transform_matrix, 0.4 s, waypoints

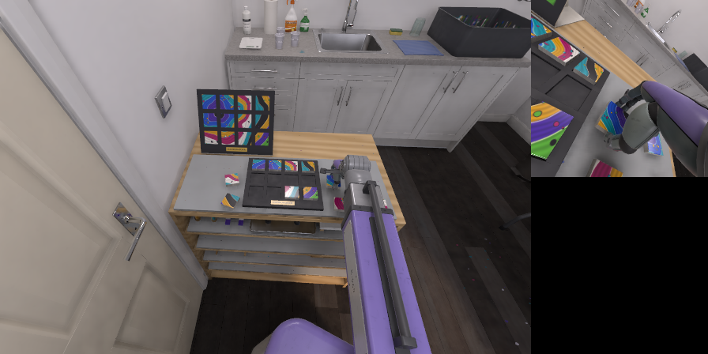R 665 218 56, 0 0 -100, 96 29 0, 50, tips 15 14 122, 24 79 123, 6 79 123, -8 29 70, -16 30 60. Base. Camera 26 206 751, 58 29 -76, 45 -90 0
matrix: -0.288 0.958 0.003 0.665 0.958 0.288 -0.001 0.218 -0.001 0.002 -1.000 0.056; gripper: 0.050; thumb: 0.015 0.014 0.122; index: 0.024 0.079 0.123; middle: 0.006 0.079 0.123; ring: -0.008 0.029 0.070; little: -0.016 0.030 0.060
base: 0.000 0.000 0.000

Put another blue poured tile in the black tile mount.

matrix: -0.572 0.820 -0.002 0.651 0.820 0.572 0.004 0.261 0.004 0.001 -1.000 0.068; gripper: 0.035; thumb: 0.016 0.029 0.119; index: 0.023 0.069 0.122; middle: 0.006 0.070 0.121; ring: -0.008 0.028 0.065; little: -0.017 0.031 0.058
